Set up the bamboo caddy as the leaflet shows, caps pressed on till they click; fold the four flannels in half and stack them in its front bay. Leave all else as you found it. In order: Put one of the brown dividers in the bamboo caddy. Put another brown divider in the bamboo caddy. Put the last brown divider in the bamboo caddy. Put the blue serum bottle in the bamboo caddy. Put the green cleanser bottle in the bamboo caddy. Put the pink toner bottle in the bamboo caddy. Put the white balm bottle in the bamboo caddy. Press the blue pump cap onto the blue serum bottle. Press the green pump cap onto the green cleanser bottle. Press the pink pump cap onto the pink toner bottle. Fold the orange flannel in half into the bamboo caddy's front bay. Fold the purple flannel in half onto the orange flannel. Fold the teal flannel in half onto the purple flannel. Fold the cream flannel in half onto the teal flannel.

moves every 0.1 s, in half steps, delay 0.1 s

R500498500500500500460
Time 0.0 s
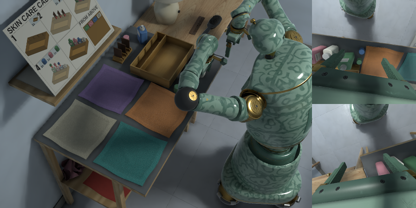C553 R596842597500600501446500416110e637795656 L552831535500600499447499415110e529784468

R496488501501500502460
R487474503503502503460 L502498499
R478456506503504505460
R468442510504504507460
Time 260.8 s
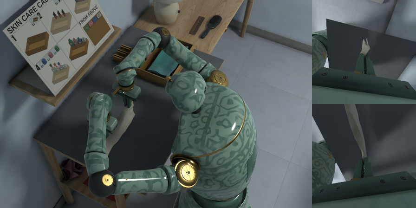C553 R469826491500600500411500546004e503784554 L449827451500600500411500545004e457787381

hold
hold
hold
hold
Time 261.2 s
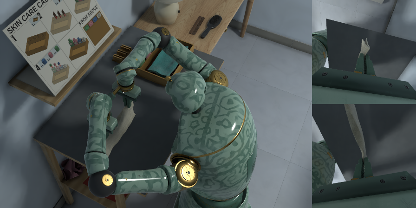C553 R469826491500600500411500546004e503784554 L449827451500600500411500545004e457787381

hold
hold
hold
hold
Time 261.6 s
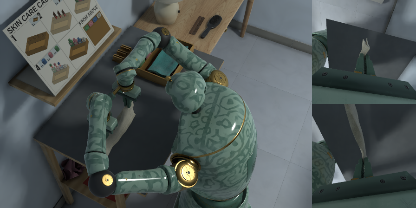C553 R469826491500600500411500546004e503784554 L449827451500600500411500545004e457787381

hold
hold
B499496499
B497487495
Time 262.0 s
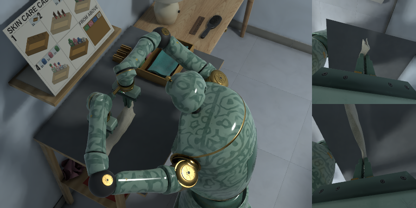C553 R469826491500600500411500546004e503784554 L449827451500600500411500546004e457787381

B495475491
B492463488
B490454485
B489447482
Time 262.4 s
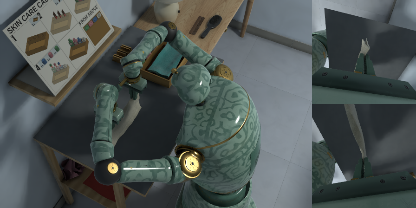C553 R478826508500600500413500549004e515784569 L457827469500600500413500549004e462788398

B488443481
B487442481
B487444481
B489448482
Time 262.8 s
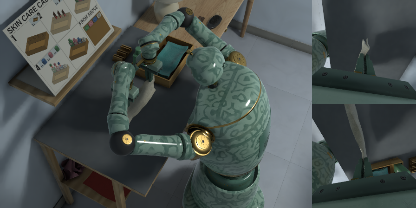C553 R493826532500600500415500553004e530784588 L470827494500600500415500553004e470787420

B491455484
B492464488
B494475492
B497488496
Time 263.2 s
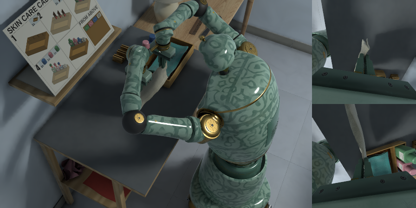C553 R507827551500600500418500557004e548784607 L482827515500600500417500556004e480787442

hold
hold
L501498498
hold
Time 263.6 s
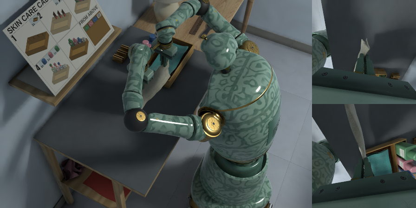C553 R508826553500600500418500557004e550784610 L483827516500600500418500557004e481787445

hold
hold
hold
hold
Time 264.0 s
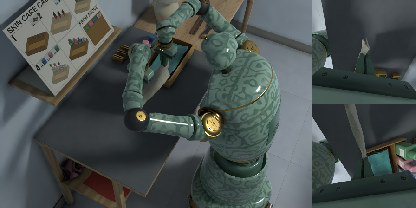C553 R508826553500600500418500557004e550784610 L483826516500600500418500557004e481787445

hold
hold
hold
hold
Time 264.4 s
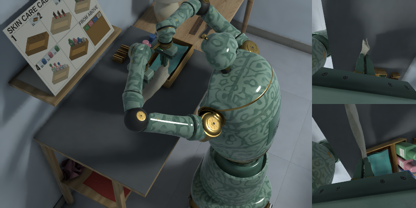C553 R508826553500600500418500557004e550784610 L483826516500600500418500557004e481787445

hold
hold
hold
R503498513500498500500 L505498512500498500500
R505498528500496500500 L511498528500496500500
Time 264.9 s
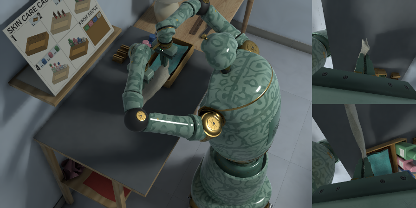C553 R508826553500600500418500557004e550784610 L483826516500600500418500557004e481787445

R505498545500494500500 L516498542500494500500
R506496553500492500500 L518498550500492500500
R507496560500492500500 L518498555502490501500
R507496566500492500500 L521496560502490501500
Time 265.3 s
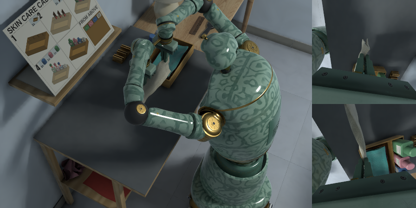C553 R509826563500600500415500553004e557784618 L486826526500600500415500552004e481784456

R507496566500490500500 L521496561500492500500
R507498566502490501500 L520498563500492500500
R510498565502494501500 L521500561502494501500
R514498564500496500500 L521498561502496501500
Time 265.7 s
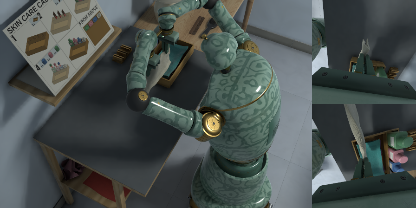C553 R510826576500600500412500547004e563785623 L489826537500600499412500547004e483782466

R516498564 L521498561
R518500565 L518500563
R520498563 L519500561
R520498563 L519498561
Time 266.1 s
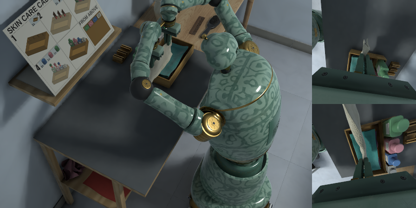C553 R513826591500600499411501546004e574786631 L493826553500600500411500546004e487782483

R520498563 L519498561
R518500563 L518500563
R518500563 L518500563
R518498563 L517500560
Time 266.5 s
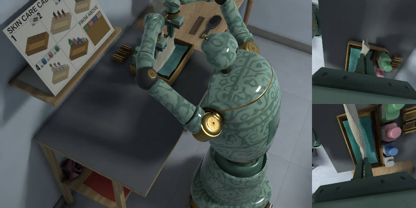C553 R517826605500600499411501546004e583787635 L497826566500600500411500546004e493783497

R514500562 L514500557
R507502560 L506504555
R490510551 L489510549e525532552
R474516545502500501500e496508501 L470516542e522544549
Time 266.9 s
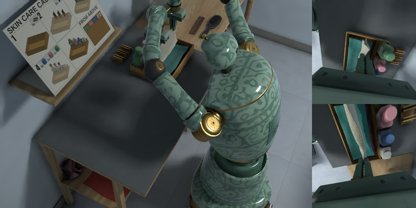C553 R519826619500600499411501546004e587788637 L499827579500600500411500546004e500787509

R462518533e474508495 L460520533e520542543
R462518525e471510494 L463520523e517536538
R469518516e474510495 L469518515
R478512513e485504496 L477512510500500500500
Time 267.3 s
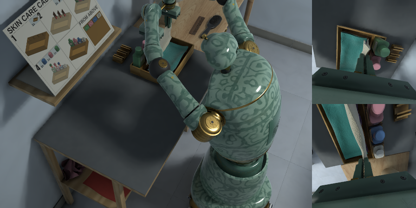C553 R511831626501600500411501546004e581790636 L491831586500600500411500546004e504795517

R490504506 L488504505
hold
R501498498
L501498498500498500500
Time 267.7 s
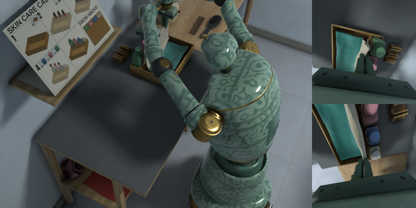C553 R509832627500600500411500546004e580790635 L489832587500600500411500546004e505796519

hold
hold
hold
hold
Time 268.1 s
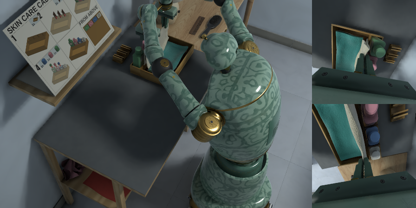C553 R509832627500600500411500546004e580790635 L489832587500600500411500546004e505796519

R505500497 L505502495
R510504494 L510506492
R515508492 L515510492
R517510490500498500500 L519510491
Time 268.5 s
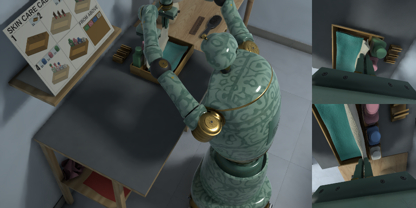C553 R510833626500600500411500546004e581791636 L490833586500600500411500546004e502796516

R517512490499498502500 L522512489501500502500
R520512489 L522514487503500505500
R522512489501500502500 L524514488504500507500
R520512489503500505500 L522514489504500507500
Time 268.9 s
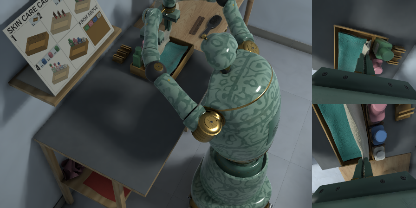C553 R513835625499600500411499546004e584793638 L494836584498600501411498546004e498796512

R520514489502500507500 L522514489504498509500
R520514489502500507500 L520514489506498510500
R520514489503500505500 L519514491506500510500
R518512488505500505500 L515514492504500509500
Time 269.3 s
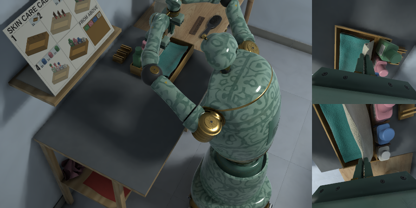C553 R517839623495600502411494546004e589795640 L498840582491599505411490545004e494796508

R517514490504498507500 L515514492504500509500
R517516492504498509500 L517512492506500510500
R517516492504500507500 L517512492506500510500
R517516490504500507500 L517514492506500510500
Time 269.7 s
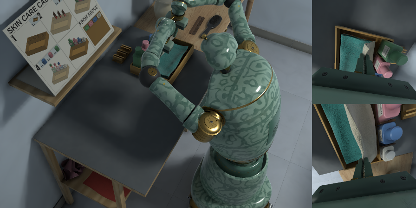C553 R521842621489599505412488545004e594798642 L502843580484598508412482545004e492796506

R515514490504500509500 L515514492506500510500
R517514490504500509500 L515514492506500510500
R517516490504500507500 L515512492506500510500
R517516492504500507500 L514512493506500510500
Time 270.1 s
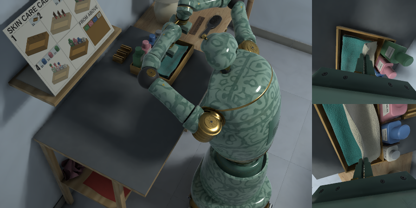C553 R524845619483598508413481545004e599801644 L505846579477597512414474544004e491796504

R515516492504500507500 L514514493506500510500
R517516490504500507500 L515514492504500509500
R517516490504500507500 L515514492503500511500
R517516490504500509500 L514514493505500512500
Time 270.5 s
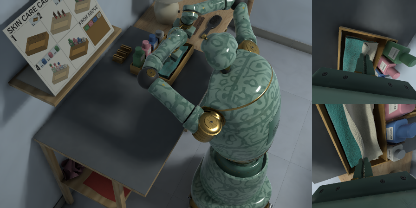C553 R528849617478597512414475544004e604804644 L508850577471594516416467543004e491796504

R517516492504500509500 L517514492506500510500
R517516490504500507500 L517514492506500510500
R517514490502500507500 L517514490506500510500
R517514490502500507500 L517512490506500510500
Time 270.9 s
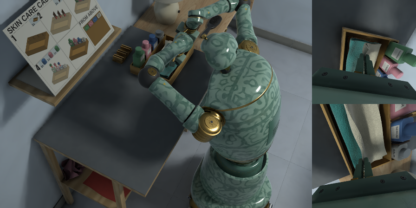C553 R531854615472595515416468543004e609808645 L511854575462591519419458541004e492795505

R515512492503500505500 L517510492504500509500
R513510491503500505500 L517510492504500507500
R512508493503500505500 L512508493502500507500
R509506496 L510504494503500505500
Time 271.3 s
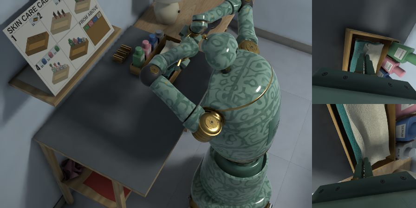C553 R534856614468593516417464543004e613810645 L514856574457587522422452540004e494793506

R505502497 L507502498
hold
hold
hold
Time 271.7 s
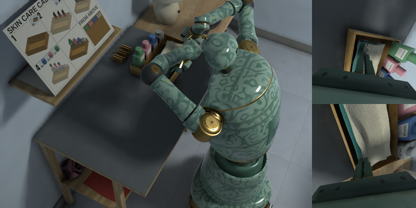C553 R535857613467593517417463543004e613810645 L515857573456587523423450540004e494793506

R501498498501500502513 L501498498500500500513
hold
R500500500500500500500
hold
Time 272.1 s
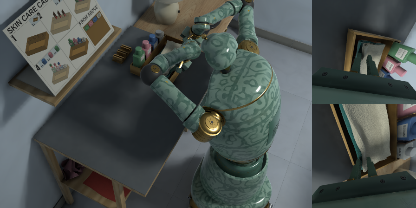C553 R535857613466593517418462543017e613810645 L515857573456587523423450540017e494793506

hold
R502498499
hold
hold
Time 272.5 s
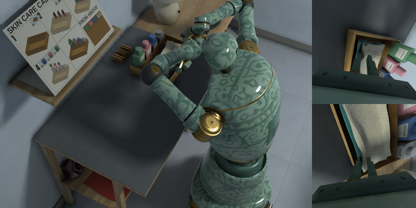C553 R535857613467593517418463543017e613810645 L515857573456587523423450540017e494793506

hold
R503492497 L505496497
R507486496 L512490495
R512480495 L517484492
R512476493 L519480491
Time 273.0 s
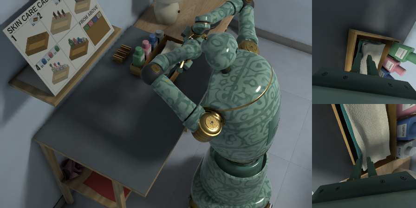C553 R536855613467593517418463543017e613810645 L517856573456587523423450540017e495792506

R510472494 L517476492
R507468496 L512470493
R505468497 L508466494
R503466497 L505466495
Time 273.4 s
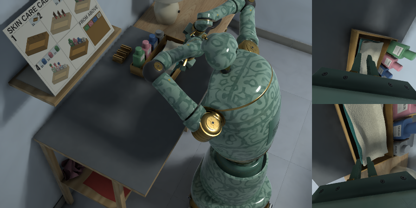C553 R538848612467593517418463543017e615808645 L520849571456587523423450540017e497786505

R505470497 L505470497
R504474499 L505474497
R502480499 L505478497
R501484498 L502484499
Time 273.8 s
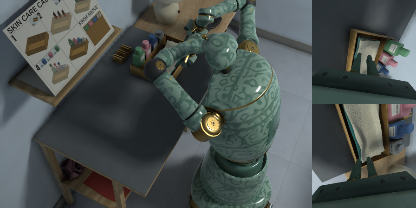C553 R539843611467593517418463543017e615806644 L521844570456587523423450540017e498783504

L501490498
hold
hold
hold
R496500499500500500483 L495502503500500500483
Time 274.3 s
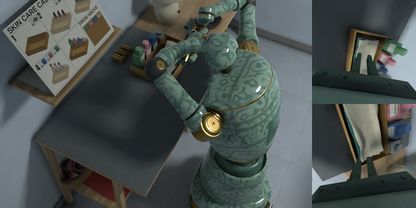C553 R539842611467593517418463543017e614805644 L521842570456587523423450540017e498782504

R492504498 L486504505
R486506498501500498500 L480506507499500498500
R482508497 L475508508
R480510497499500498500 L473510509499500498500
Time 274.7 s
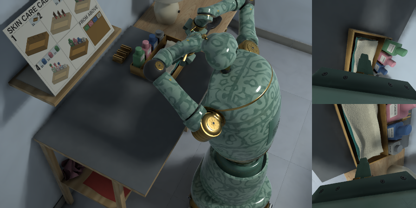C553 R536843611468593517417463543000e611805644 L518843572457587522422451540000e496785503

R480510497 L470510511499500498500
R478510496 L468510510499500496500
R478510496499500498500e480492499 L470510511499500496500e484526498
R480510499 L470510511499500498500e484528498
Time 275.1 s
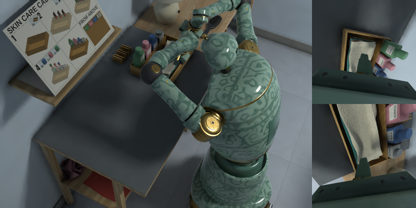C553 R532845611468593516417464543000e607804644 L512846574459588521421453540000e494788502

R480510499 L472512511499500498500
R480512497499500498500 L472514511499500498500
R480514497 L472516511499500498500
R482514497 L472516511499500498500
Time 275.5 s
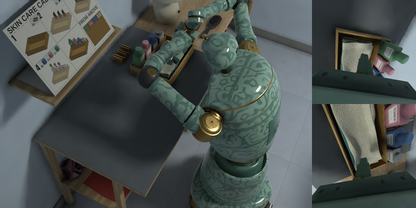C553 R527848610471594515416467543000e601803644 L505849577461590520420456541000e490795502

R486516498499500498500 L474516512499500498500
R488516499 L477518510499500498500
R488518497 L479520509499500498500
R493518496 L481522507
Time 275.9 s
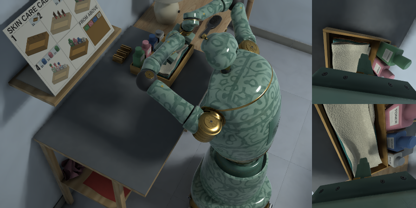C553 R524851610472595514416469544000e598804644 L500853579463591519419458542000e489799503

R499520498500500500500 L488526505
R503520497 L493526502500500500500
R503516497 L498526501
R503512497 L498520499
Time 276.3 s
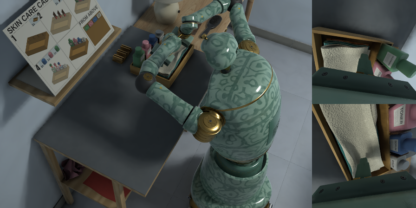C553 R523856609472595514416469544000e597806644 L497858580464591518419459542000e488803503

R504510499 L500514500
L500506500
hold
R501498498
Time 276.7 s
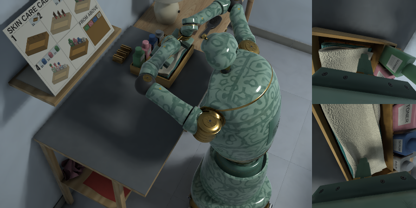C553 R523858609472595514416469544000e597807644 L496862580464591519419459542000e488805504

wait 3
R503498497 L500498500
R507500496 L499498502
R512500493 L497500505
R517500492 L496500507501500502500
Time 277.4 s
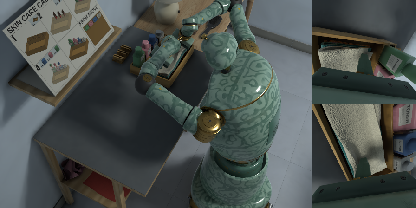C553 R524858609472595514416469544000e598807645 L496861581464591519419459542000e488806504

R517498490 L496500507
R517498492 L496500507
R514500493
R509500496 L499498504
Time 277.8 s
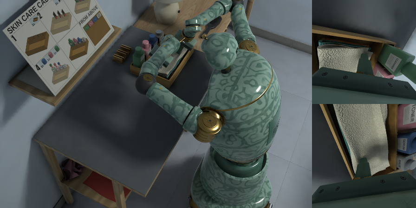C553 R528858607472595515416469544000e600807645 L495862582463591519419458542000e488806505

hold
hold
R501498498
hold
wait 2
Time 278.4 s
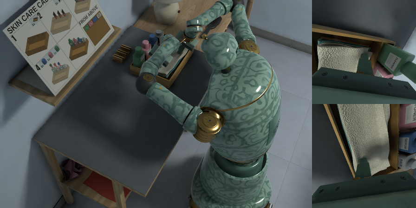C553 R528858607472595514416469544000e600807645 L495862583463591519419458542000e489806505

R503500497
R507500496 L500496500
R509500496 L499494504501500502500
R510500494 L498494506
R512500493 L498496508
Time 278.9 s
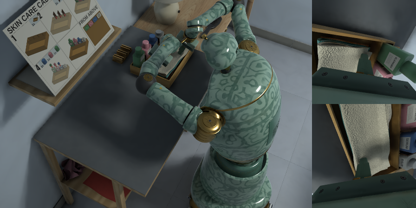C553 R530859606472595515416469544000e601807645 L494861583462590520420457542000e489806505

R512500493 L496498507
R509500496 L497498505501500502500
R507500498 L499498504
R505500497
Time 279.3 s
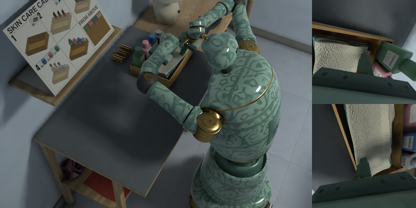C553 R532859605472595515416468544000e602808645 L494861585461590520420457541000e489806506

hold
hold
hold
R496500501
R493500504 L500498500
